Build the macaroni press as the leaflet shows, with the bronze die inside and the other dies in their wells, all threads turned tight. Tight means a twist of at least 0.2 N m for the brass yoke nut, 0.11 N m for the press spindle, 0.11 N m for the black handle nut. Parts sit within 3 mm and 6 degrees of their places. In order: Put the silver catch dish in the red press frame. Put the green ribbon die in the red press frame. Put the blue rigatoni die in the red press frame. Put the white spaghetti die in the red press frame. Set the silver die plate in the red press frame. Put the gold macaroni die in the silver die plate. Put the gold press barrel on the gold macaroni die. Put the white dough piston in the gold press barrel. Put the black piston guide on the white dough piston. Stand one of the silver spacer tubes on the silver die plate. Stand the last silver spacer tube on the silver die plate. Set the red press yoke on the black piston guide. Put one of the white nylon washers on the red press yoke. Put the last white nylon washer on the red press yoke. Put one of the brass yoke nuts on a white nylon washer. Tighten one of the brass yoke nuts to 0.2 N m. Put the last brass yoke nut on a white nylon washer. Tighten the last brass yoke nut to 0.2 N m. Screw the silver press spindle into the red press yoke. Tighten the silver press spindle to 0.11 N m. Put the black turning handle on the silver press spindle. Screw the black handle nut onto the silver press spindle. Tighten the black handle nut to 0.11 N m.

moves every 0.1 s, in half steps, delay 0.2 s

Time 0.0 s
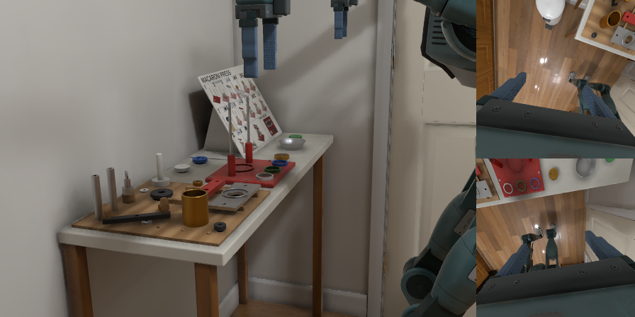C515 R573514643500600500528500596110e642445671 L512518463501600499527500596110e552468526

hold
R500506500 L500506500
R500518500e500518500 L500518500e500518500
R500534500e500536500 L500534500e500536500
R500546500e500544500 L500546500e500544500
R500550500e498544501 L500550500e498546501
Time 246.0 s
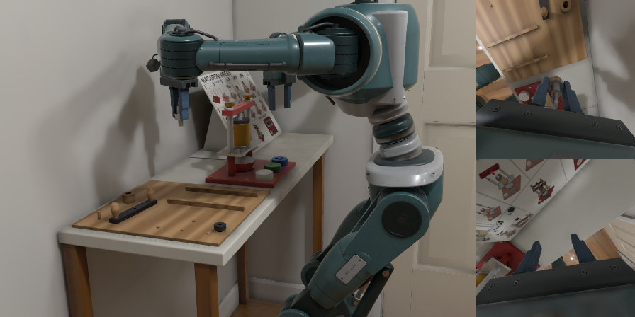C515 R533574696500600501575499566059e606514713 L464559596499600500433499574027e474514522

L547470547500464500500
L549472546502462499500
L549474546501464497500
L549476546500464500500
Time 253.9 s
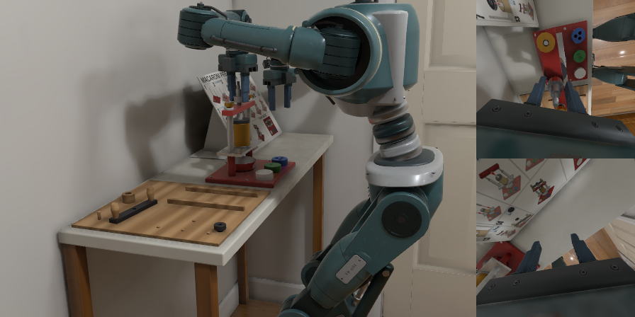C515 R533574696500600501575499566059e606514713 L499556628500600499578500437029e479502556

L500500500500608500500
L500500500500610500500
L500500500500610500500
L500500500500608500500
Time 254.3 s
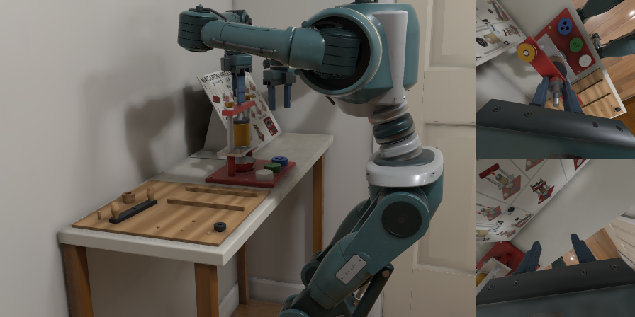C515 R533574696500600501575499566059e606514713 L499556628499600499513499401027e479504556

L500500500500610500500
L500500500500610500500
L500500500500610500500
L500502500500610500500
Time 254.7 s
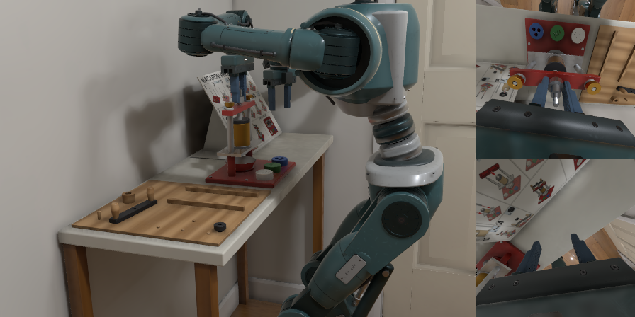C515 R533574696500600501575499566059e606514713 L499556628499600499436498424027e479507556

L498502501500608500500
L499500503500608500500
L501500502500608500500
L501500502500610500500
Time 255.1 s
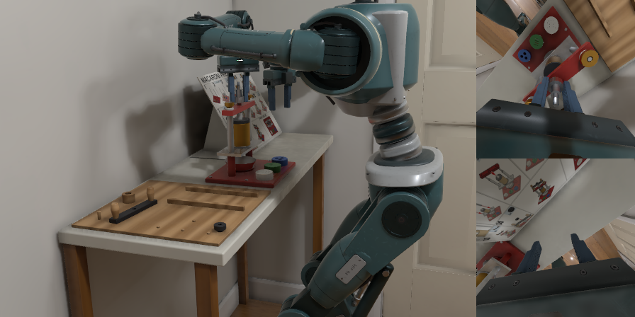C515 R533574696500600501575499566059e606514713 L499556628498600499401498486027e479508556

L501500502500610500500
L501500502500610500500
L501502502500608500500
L501500502500608500500
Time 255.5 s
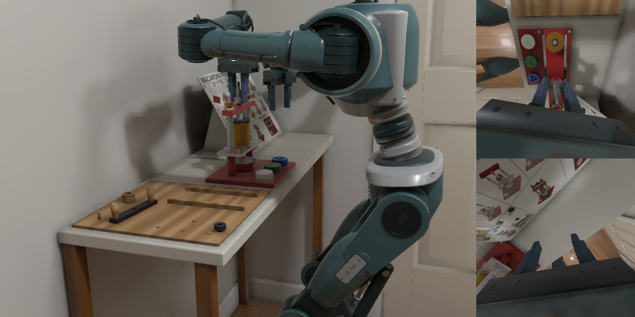C515 R533574696500600501575499566059e606514713 L499556628498600500431499572027e479510556

L501500502500610500500
L501500502500610500500
L501500502500608500500
L501500502500610500500
